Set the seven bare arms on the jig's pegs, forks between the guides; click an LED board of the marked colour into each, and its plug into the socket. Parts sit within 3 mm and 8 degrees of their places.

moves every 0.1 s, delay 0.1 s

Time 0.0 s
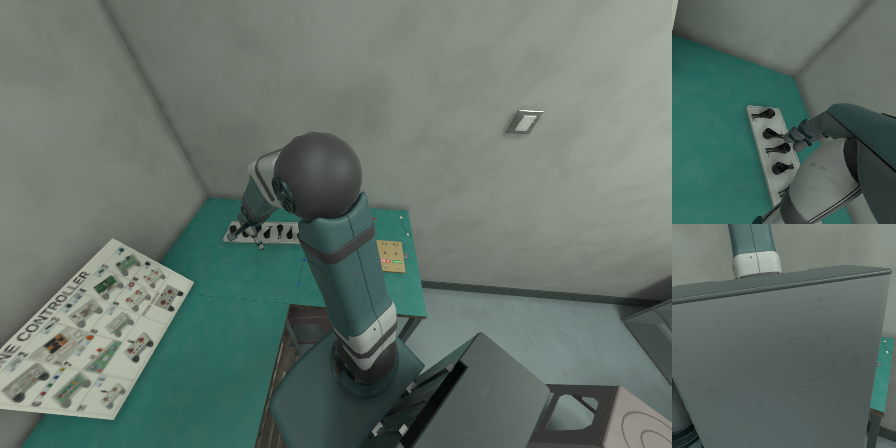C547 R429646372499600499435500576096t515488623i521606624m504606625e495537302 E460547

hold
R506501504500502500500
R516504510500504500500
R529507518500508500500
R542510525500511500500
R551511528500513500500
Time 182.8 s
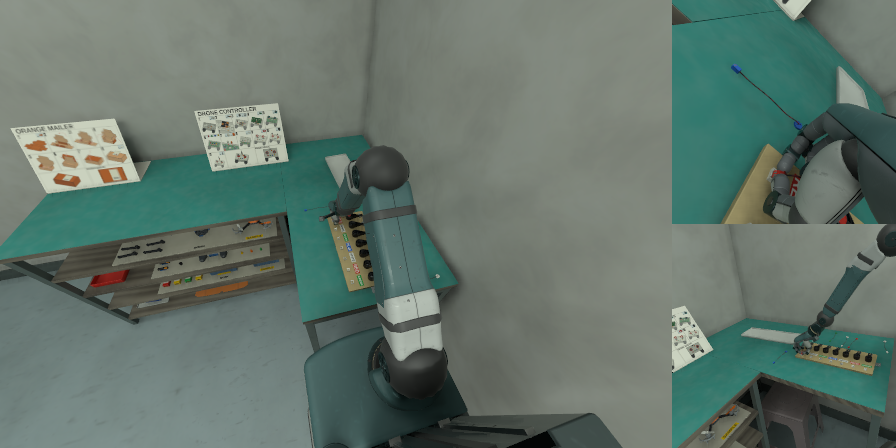C549 R497683414499600502478498597000t517536606i520554608m506545565e520561334 E486549

R498501499t501506497i501494497
R498501499
R498502499i500494497
R498502499
R498501500
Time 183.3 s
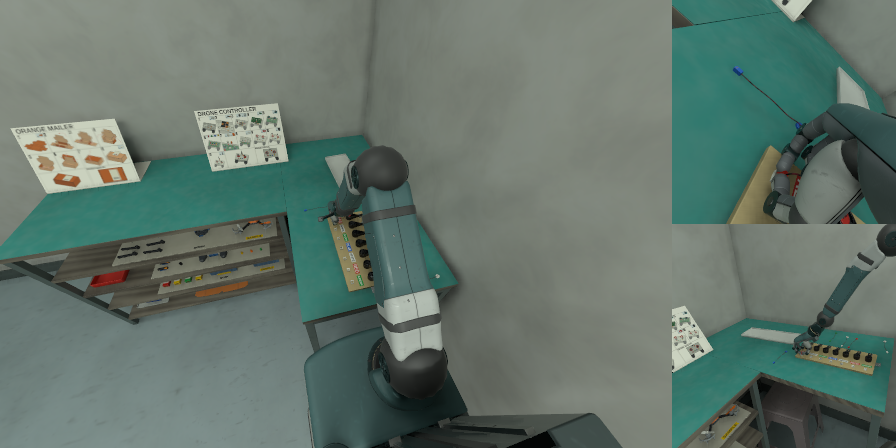C549 R496683414498600503478497598000t517536606i519554608m506545563e520561334 E486549

hold
hold
hold
hold
hold
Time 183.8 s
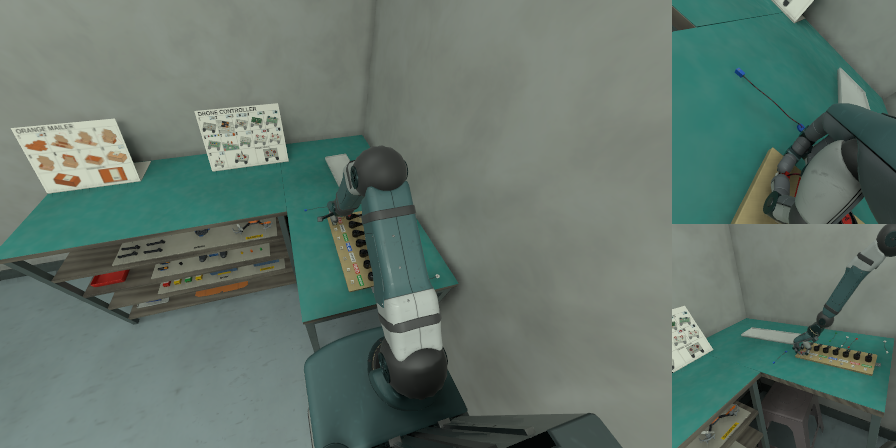C549 R495683414498600502478497597000t517535606i519554608m506544563e519561334 E486549

hold
R501501500t501507497
R502501500t501505498i501497498m500500502
Rt501501499i500503499m500499507
R502500500t500497500i499507499m500499506
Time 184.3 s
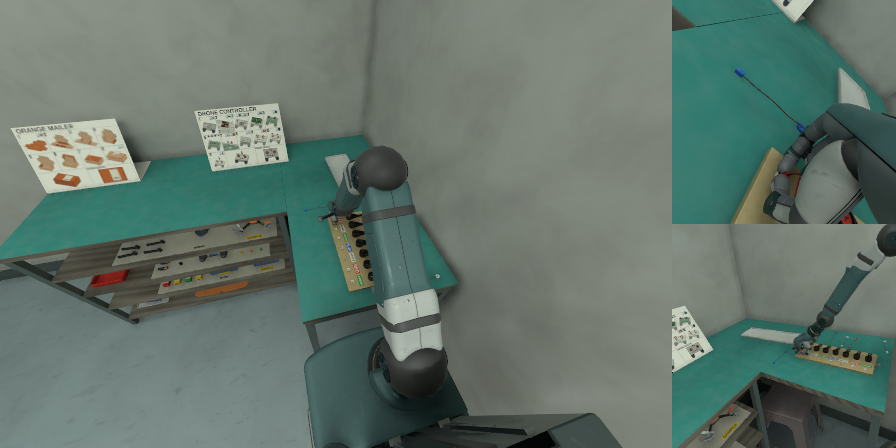C549 R496683414498600502478497598000t517535606i519554608m506544563e520561334 E486549

R502499501500501500500t500496501i499508500m500500509
R501497501t500496501m500500507
R501496500500501501500t500498500m500501507
R500495499
R500496500i500499500
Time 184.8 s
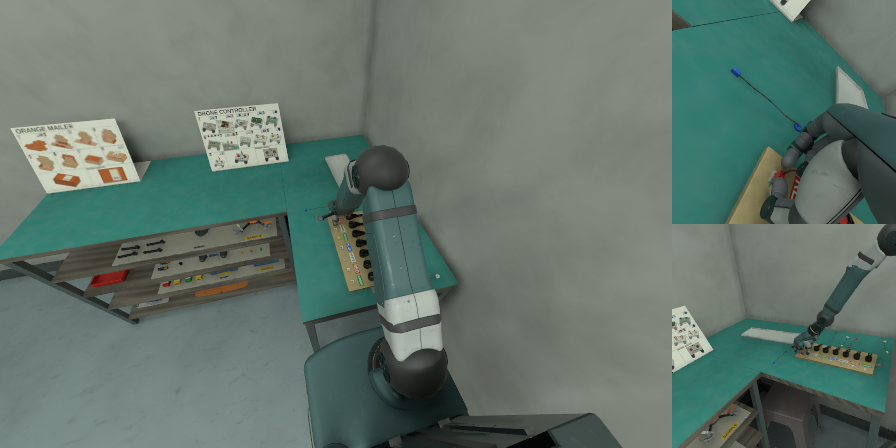C549 R496682414497600502479497598006t518532607i518562608m506543574e520561333 E486549

Ri500499500
Rm500500499
hold
Rm500499498
Rt500505500i500495500
hold
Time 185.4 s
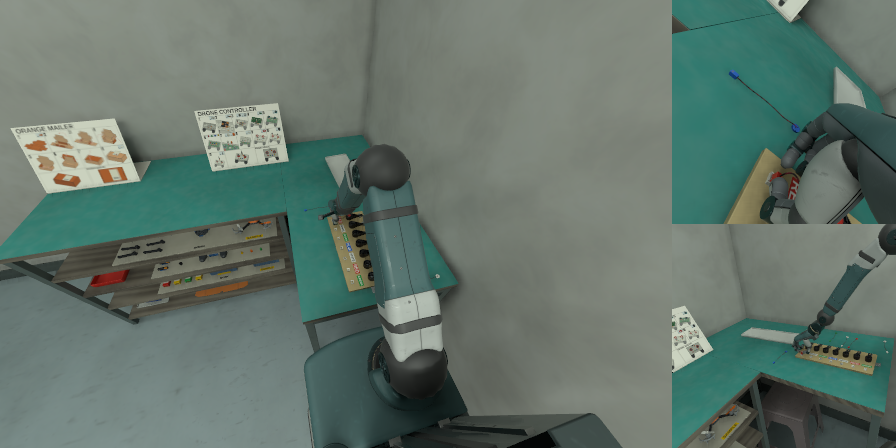C549 R496681414497600502479497598005t517532606i518561608m506544575e520560333 E486549

Ri500495500
Ri501495500
Rt500501500i501495500
Rt500496500i501495500
Rt501502498i501496497m500500499
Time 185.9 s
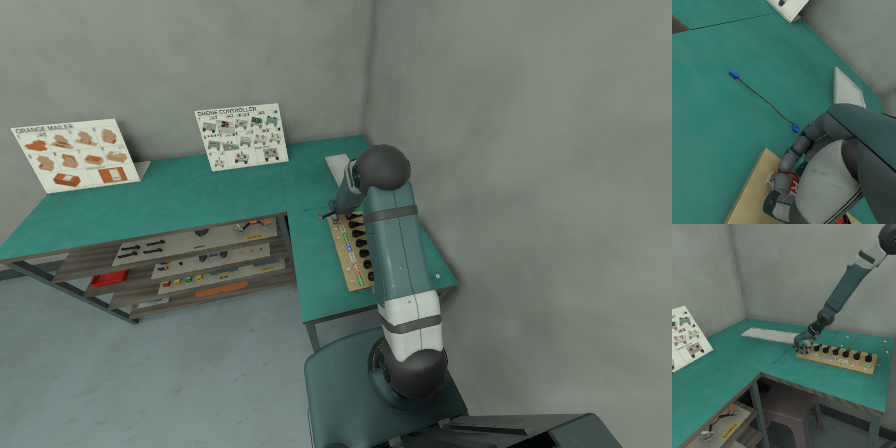C549 R496681414497600502479497598000t517536607i519554609m507543574e520560333 E486549

Rt502513492i502489491m500500497
Rt503522485i504482484
Rt503523484i504480483m500500497
Rt504525483i505478482m500500497
Rm500500497
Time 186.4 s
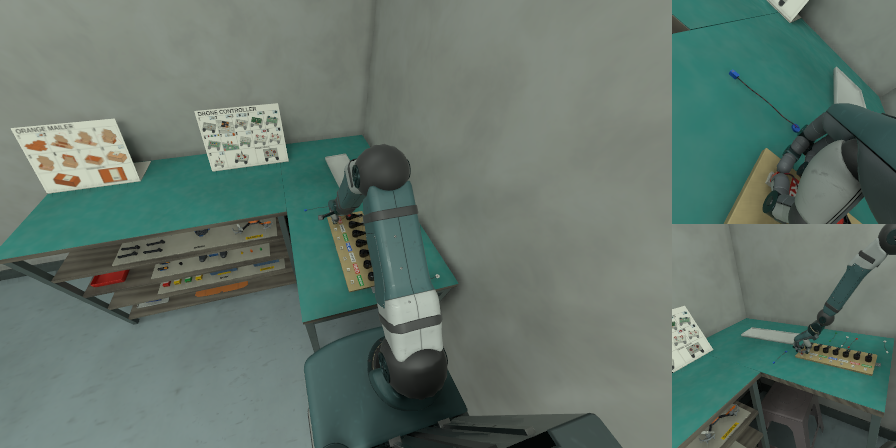C549 R496681414497600502479497598000t518536606i519553608m507543571e520560333 E486549

Ri505477481m500500497
Rm500500497
hold
R500502500t504526481i506476480m500500497
R500505500
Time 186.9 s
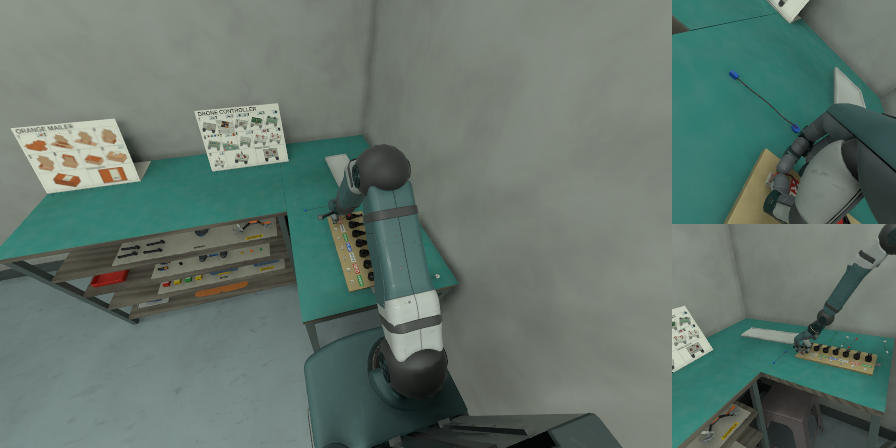C549 R496681414497600502479497598000t518536607i519553609m507543567e520560333 E486549

R500508500
R501512500t504527481i506476479m500501498
R501514500499501500500
hold
hold
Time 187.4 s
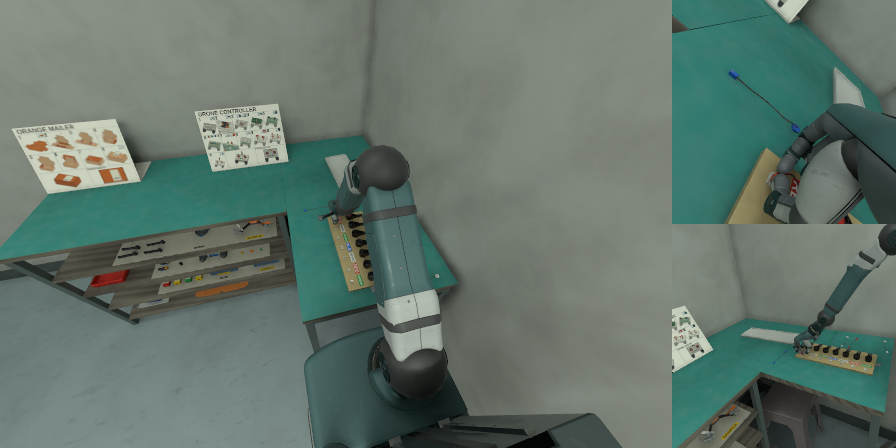C549 R496682415497600503480496598000t517536606i519553609m507544563e520561334 E486549

R500508500t502517490i503484489
R500504500t500503499i500497499
R500502500t500498500i500501500
R500500499t500496500i499504500
Rt500492500i499511500m500500502
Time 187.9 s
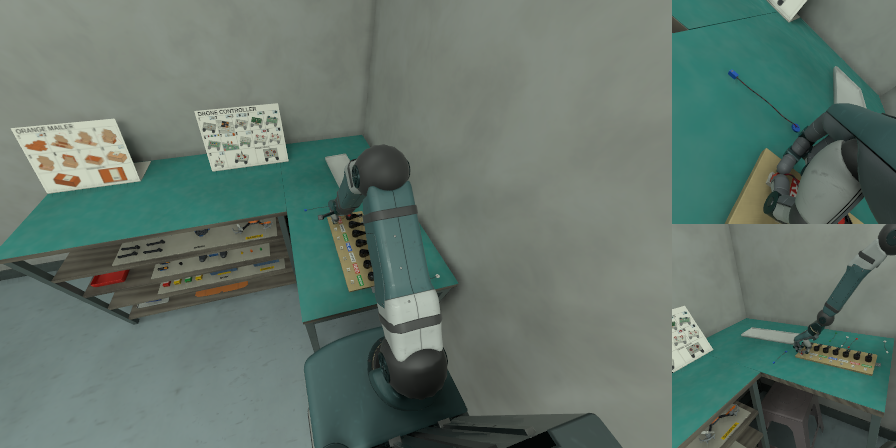C549 R496682414497600502480497598000t517535606i519553609m507544563e520560333 E486549

R500498500t500492502i498512500m500499506
R496497500500499500500t500496500i499508499m500498507
R492495499500498500500m500499507
R490484497500498500500t500501499m500500505
R494473497m500501504
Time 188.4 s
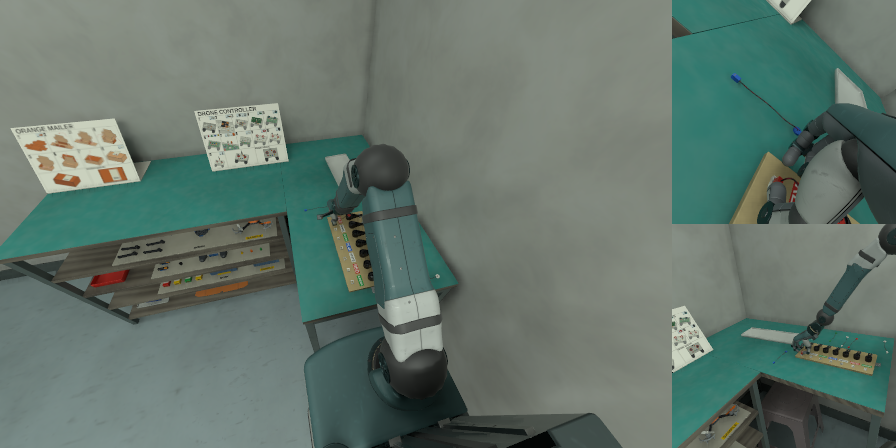C549 R494680413497600502478497598010t517528607i517565608m507543571e519558331 E486549

R510469499500501499500
R530473502500503498500
R548484502500505497500
R559495500499506496500
R564500498499507496500
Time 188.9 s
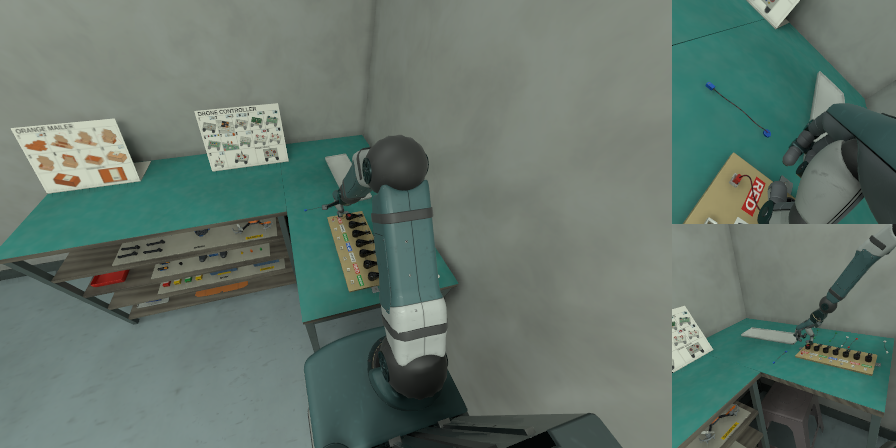C549 R507667414500600502483498599010t517528607i517565608m507543574e527551325 E486549

R565501496499507496500
R566500493499507496500
R566500489499507496500
R565500486499507496500
R563500484498507496500
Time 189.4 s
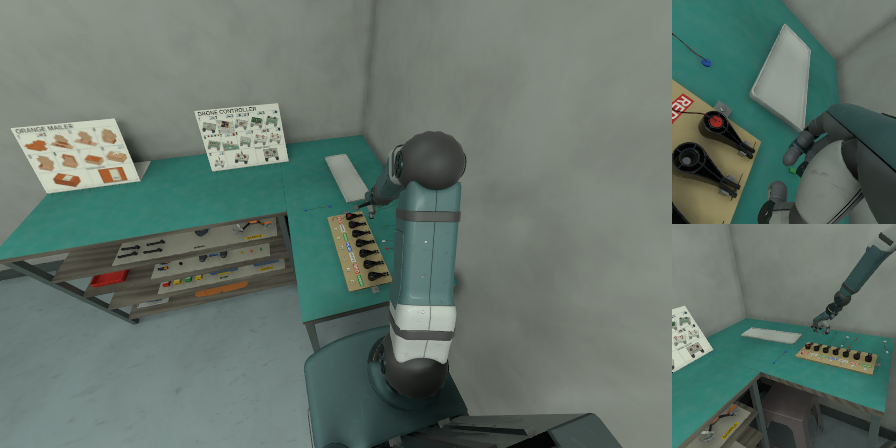C549 R537668411507600500495500600010t517528607i517565608m507543574e537549323 E486549

R563500480498507496500
R562500477498507496500
R560500474498508496500
R555501474498507497500
R540508480498505497500
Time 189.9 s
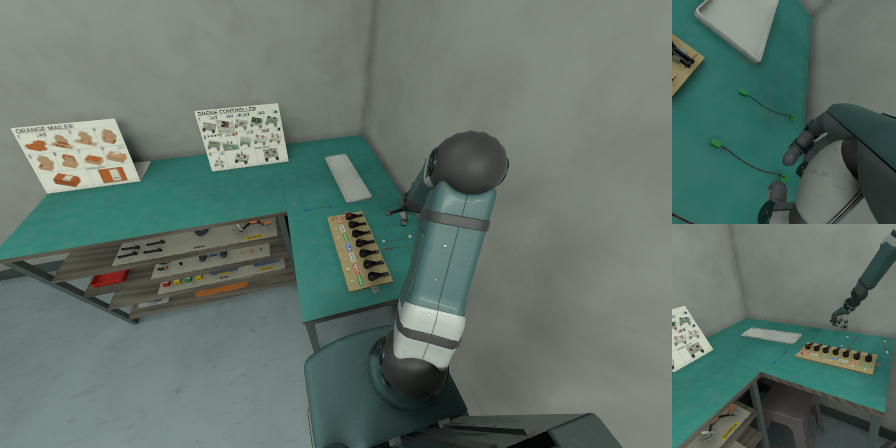C549 R569668401513599496508503600010t517528607i517565608m507543574e548547319 E486549

R523513488
R510511494499501499500
hold
R502501499
R501500500
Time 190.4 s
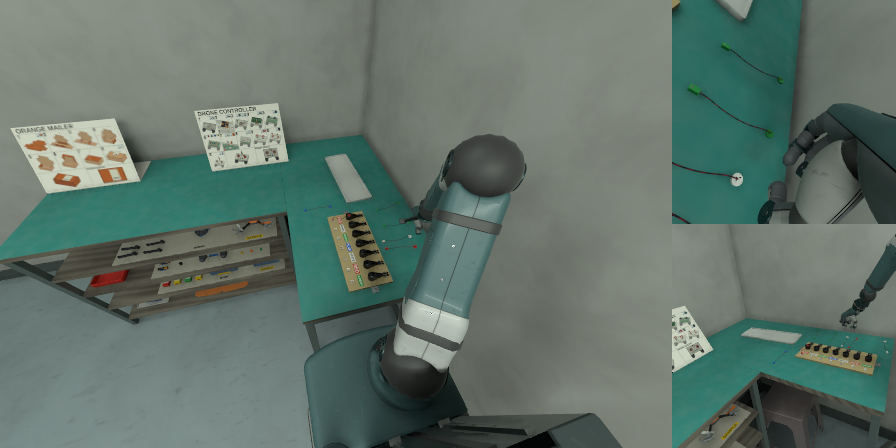C549 R580672395515599493513505599010t517528607i517565608m507543574e553548319 E486549

hold
hold
R497512500500498499500
R494523500500496498500
R493529500500495497500
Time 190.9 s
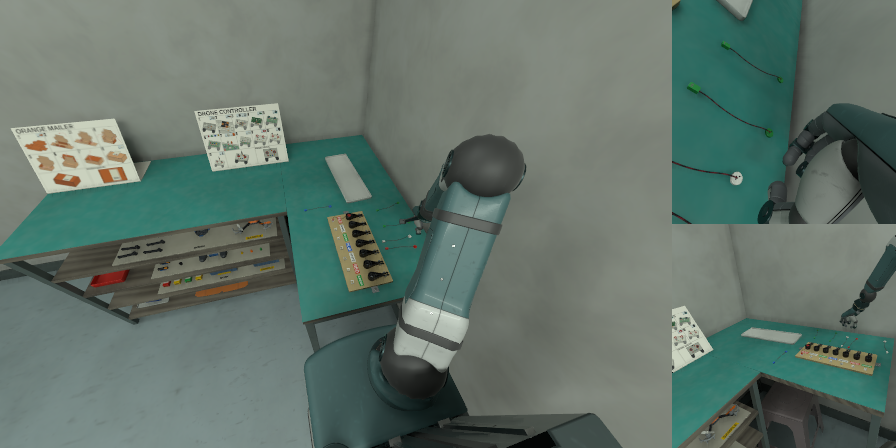C549 R580675395516598494511505599010t517528607i517565608m507543574e554551322 E486549

R494528500500495497500
R496523500
R498516501
R499508500
hold
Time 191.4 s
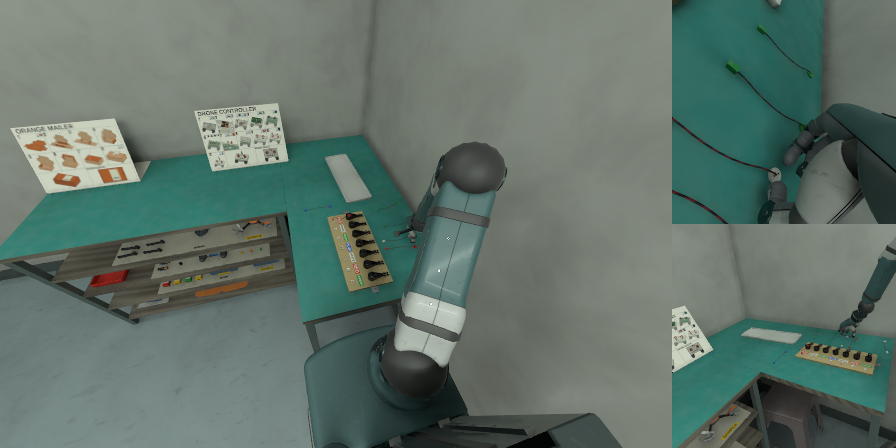C549 R578686395520598495506504600010t517528607i518565607m507543574e555556328 E486549

hold
Rt500505500i500496501
hold
Ri500495501
Ri501495500
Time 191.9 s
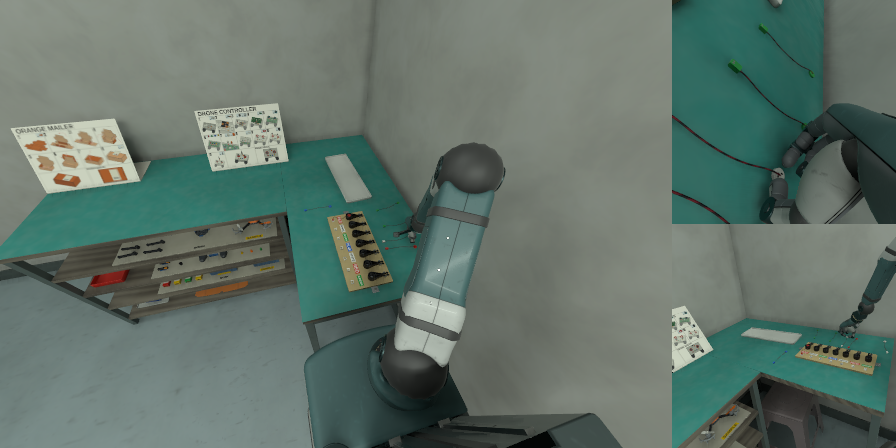C549 R578686395520598495506504600005t517532607i518562608m507543574e555556328 E486549

Ri501495500
Rt501498500i501495500
Rt500496500i500495500
Rt501500499i500499499
Rt500503498i500499498m500500498
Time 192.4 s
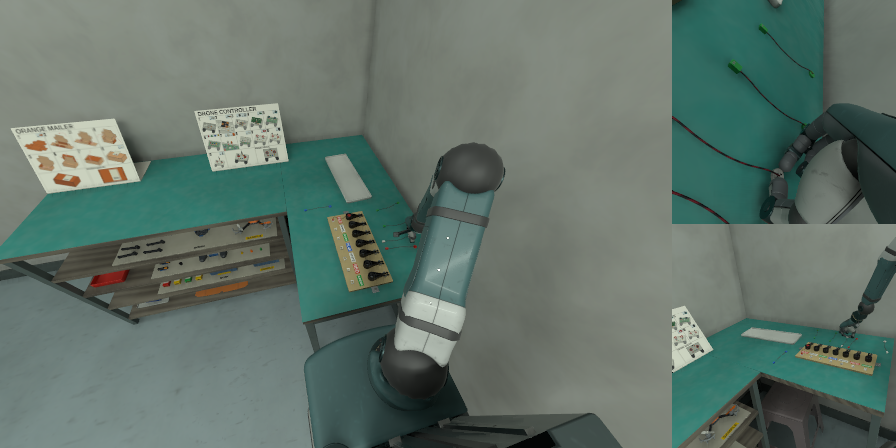C549 R578686395520598495506504600003t517531606i519556608m507543574e555556328 E486549

Ri500499499m500500497
Rt500504499
Ri500497499m500500497
Rt500502499m500500497
Rm500500497
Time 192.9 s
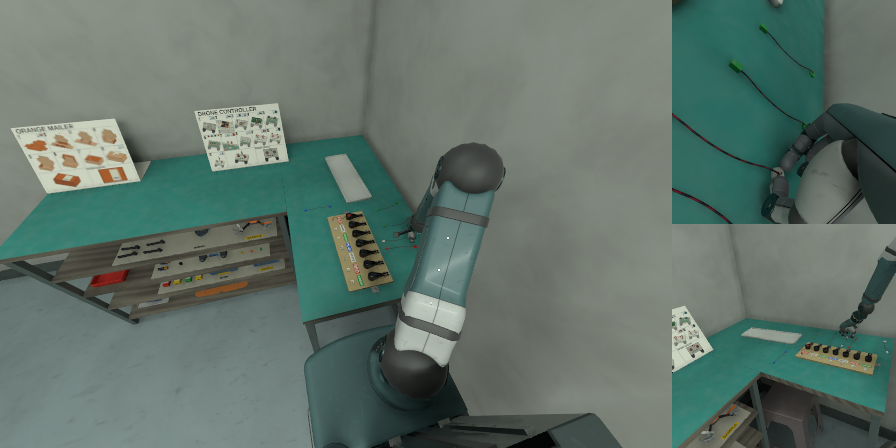C549 R578686395520598495506504600002t518533606i518557607m507544570e555556328 E486549

hold
R501501501500504503500m500500497
R501501500501512508500
R502501500503518512500
R502500500503521513500m500501498
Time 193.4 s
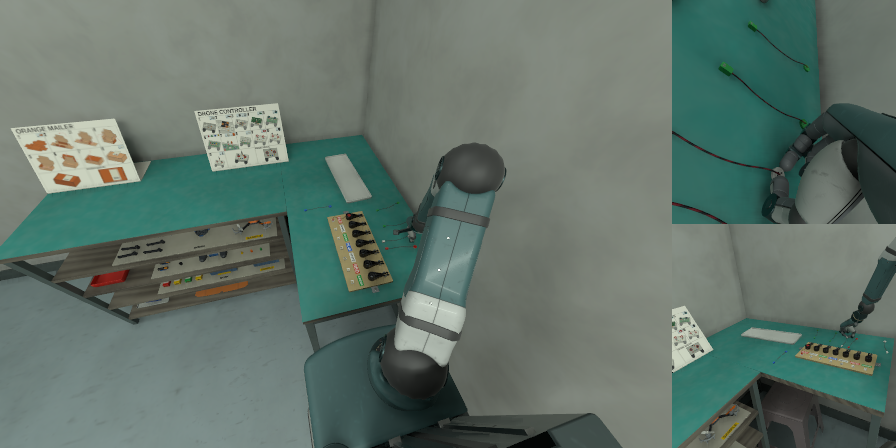C549 R578686395512599494517504599002t517534606i518557607m507544566e556556328 E486549

R501492500503517511500
R501479500502509505500t501503499i501496499
R501465499
R500455499
R493451503500499501500
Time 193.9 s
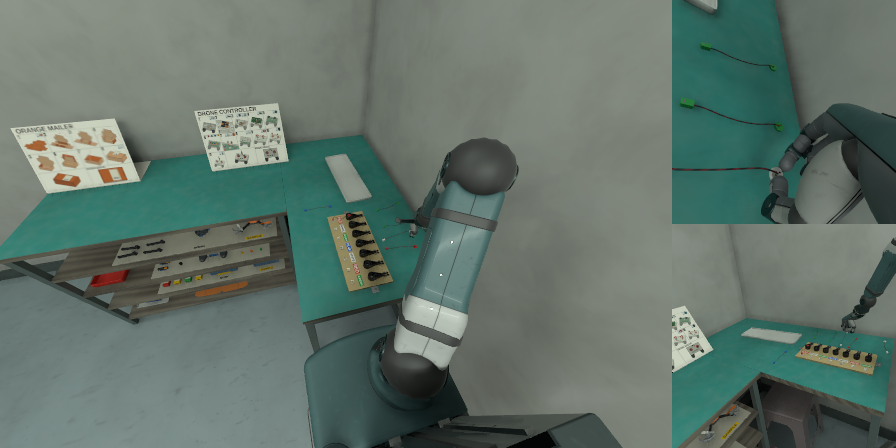C549 R578673395499600497535504594002t518533607i519557608m507545565e554549319 E486549

R482453508500498501500
R466465514500496502500
R450483518501494503500
R439496519501493504500
R434500518501493505500
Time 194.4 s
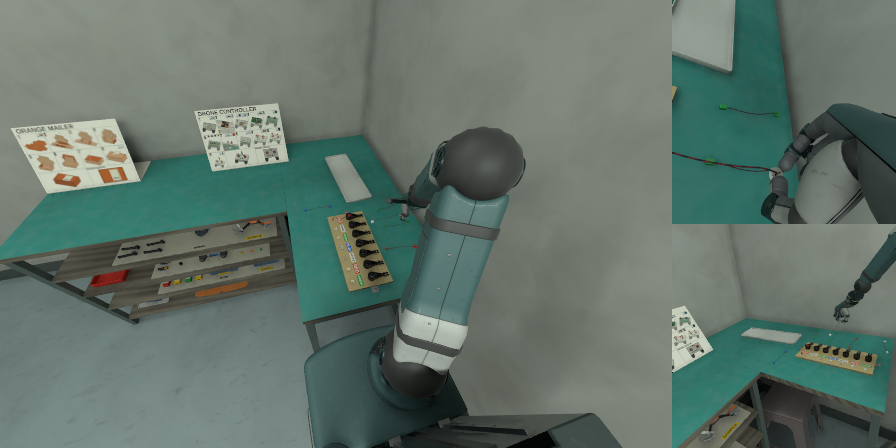C549 R558659401495600497527504596002t518533607i519557608m507545565e544543313 E486549

R431500514501493505500
R430500511502492505500
R434505507501493504500
R441514504501494504500
R457524501500496503500
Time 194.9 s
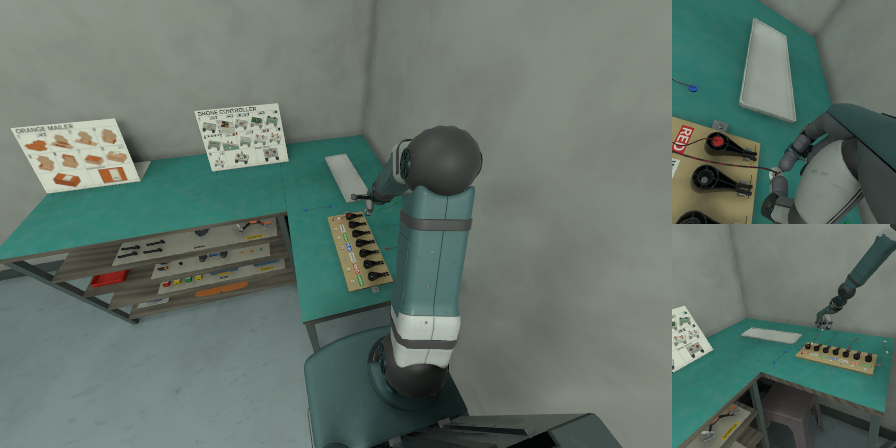C549 R525661406487599498514504599002t518533607i519557608m507545565e534545317 E486549

R478529500500498502500
R493524500
R498512500
hold
hold
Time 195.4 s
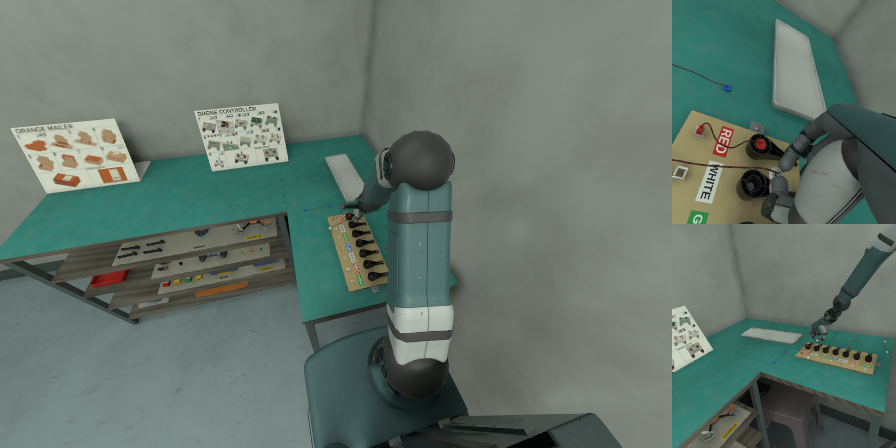C549 R519670406486599497512504599002t518533607i519557608m507545565e531549323 E486549

R500500500
hold
hold
hold
hold
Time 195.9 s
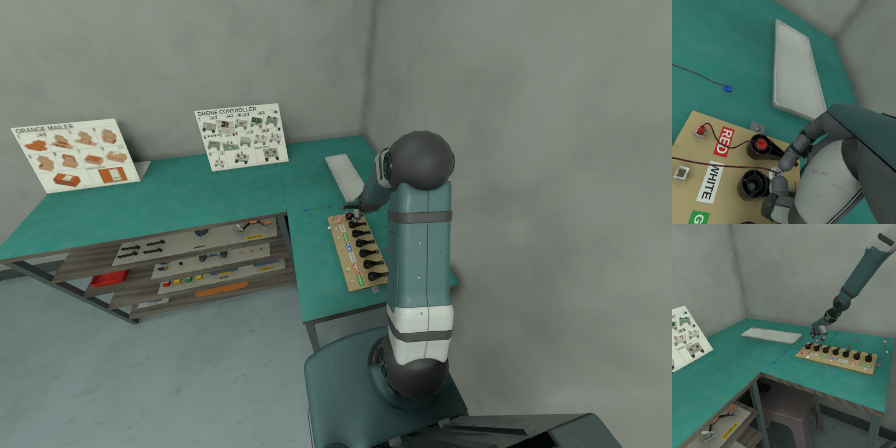C549 R519670406486599497512504599002t518533607i519557608m507545565e531549323 E486549

hold
hold
hold
hold
R498508500
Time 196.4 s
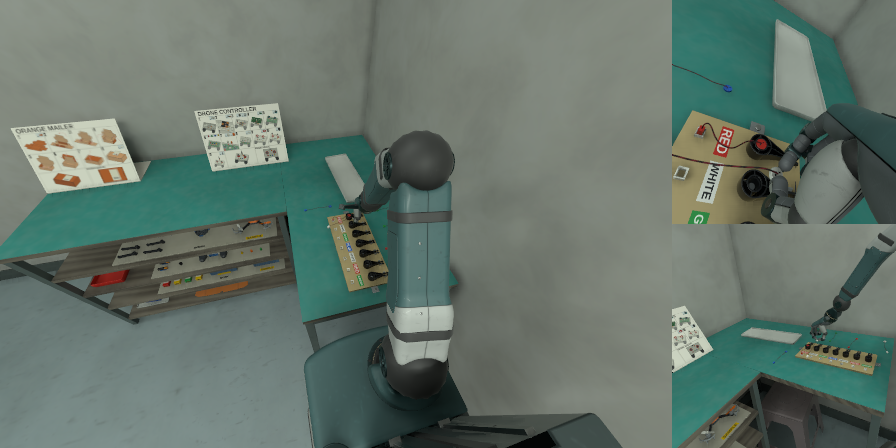C549 R519670406486599497512504599002t518533607i519557608m507545565e531549323 E486549

R495516500501499500500
R495518500
R497515500500499500500
R499511500
R499507500
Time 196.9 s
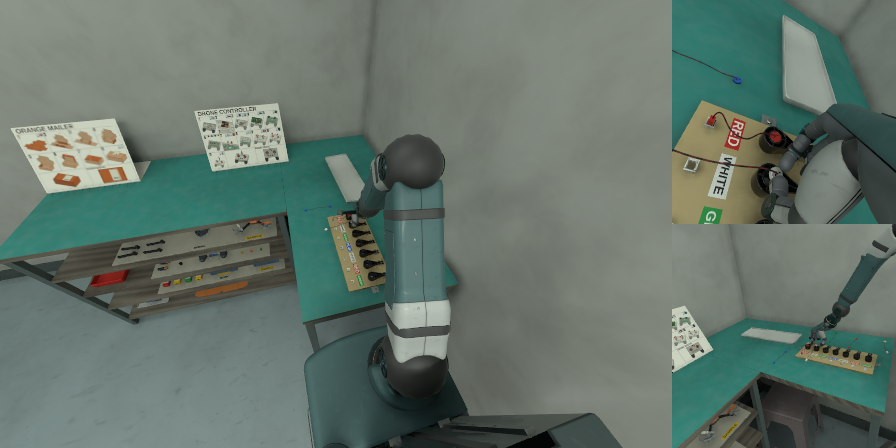C549 R518677406486599498511504599002t518533607i519557608m507545565e530553327 E486549

R500503500
hold
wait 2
Rt500502499i500498499
Rt500499500i500499500
Rt500498500i500502500
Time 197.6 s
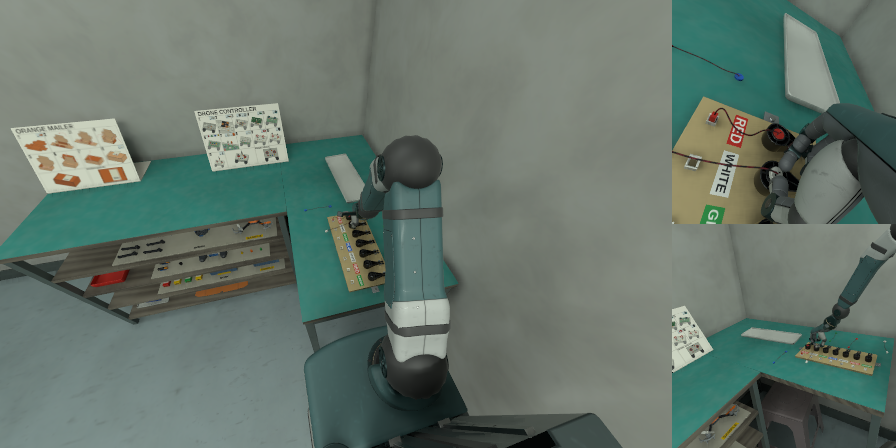C549 R518679406486599498511504599002t518533607i519557608m507545565e530554328 E486549

Rt500495501i500505500
Rt500496500i499508500m500499502
Rt500498500i499506500m500499505
Rm500500506
Rm499500506
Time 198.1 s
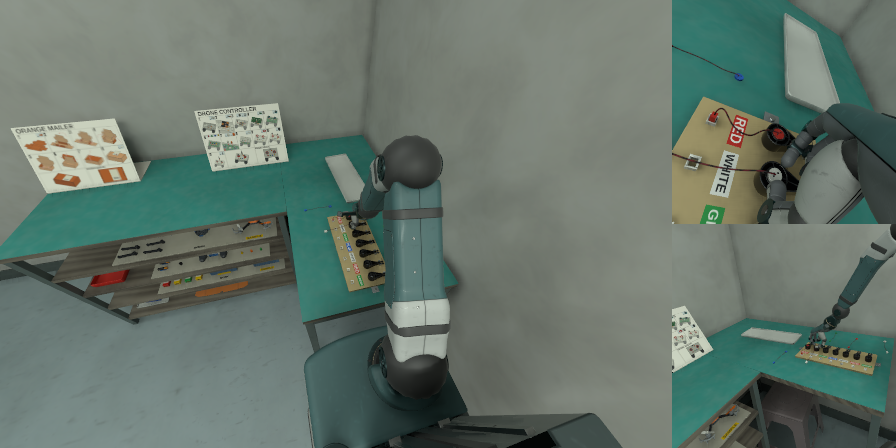C549 R518679406486599498511504599009t518529607i518564608m507544568e530554328 E486549

Rm499500505
R500498500
R500496500m500500502
R500493500
R500491499503499500500
